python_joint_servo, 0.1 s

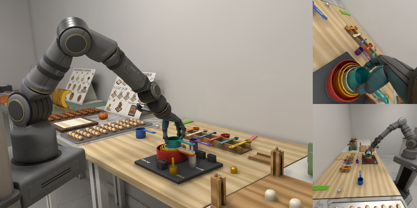R joints 92 37 49 113 -58 11 25, 400 -323 93, 0 0 -100, 88 -47 0, 49, tips 12 8 105, 18 70 106, 3 70 105. Torso joints 595. Base. Camera -657 -732 444, 90 40 -19, 39 -92 -6
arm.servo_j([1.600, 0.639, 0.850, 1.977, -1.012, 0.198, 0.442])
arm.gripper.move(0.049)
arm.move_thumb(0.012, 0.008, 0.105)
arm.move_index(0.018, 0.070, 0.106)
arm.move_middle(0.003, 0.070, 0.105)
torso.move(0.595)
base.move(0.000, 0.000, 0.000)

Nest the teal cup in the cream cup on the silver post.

arm.servo_j([1.599, 0.642, 0.850, 1.974, -1.012, 0.199, 0.440])
arm.gripper.move(0.034)
arm.move_thumb(0.013, 0.021, 0.104)
arm.move_index(0.018, 0.061, 0.104)
arm.move_middle(0.004, 0.065, 0.104)
